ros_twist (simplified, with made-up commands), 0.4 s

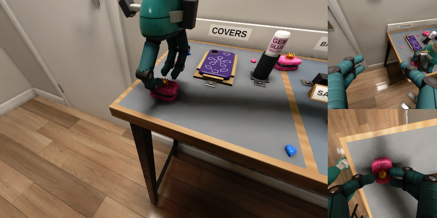R 428 -33 35, 1 0 -100, 80 -60 0, 25, tips 0 -22 130, 12 20 131, -12 21 131. L 518 195 249, 52 -56 -64, -73 -68 1, 75, tips 0 46 146, 12 -45 147, -12 -45 147. Base. Head -6 45. Camera 189 -8 194, 71 -7 -70, -10 -99 0

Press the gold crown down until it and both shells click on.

right_twist: {linear: {x: -0.002, y: 0.000, z: 0.053}, angular: {x: 0.00, y: 0.00, z: 0.00}}
right_gripper: {position: 0.044}
right_thumb: {thumb_x: 0.000, thumb_y: -0.029, thumb_z: 0.000}
right_index: {index_x: 0.000, index_y: 0.032, index_z: 0.000}
right_middle: {middle_x: 0.000, middle_y: 0.027, middle_z: 0.000}
left_twist: {linear: {x: 0.000, y: 0.000, z: 0.000}, angular: {x: 0.00, y: 0.00, z: 0.00}}
left_gripper: {position: 0.075}
left_thumb: {thumb_x: 0.000, thumb_y: 0.000, thumb_z: 0.000}
left_index: {index_x: 0.000, index_y: 0.000, index_z: 0.000}
left_middle: {middle_x: 0.000, middle_y: 0.000, middle_z: 0.000}
cmd_vel: {linear: {x: 0.000, y: 0.000}, angular: {z: 0.000}}
head: {pan: 0.00, tilt: 0.00}
